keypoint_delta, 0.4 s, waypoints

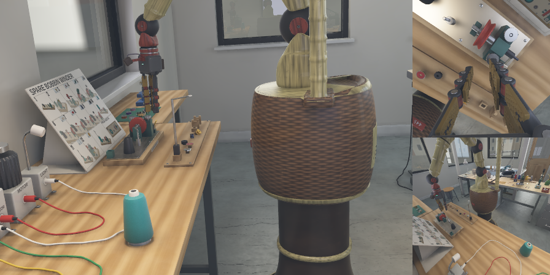R -212 341 1634, -3 100 -2, -51 0 86, 30. Base. Camera 471, -2 28 96, 100 7 0

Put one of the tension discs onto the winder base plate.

R605527442485496476467498478 B500500500
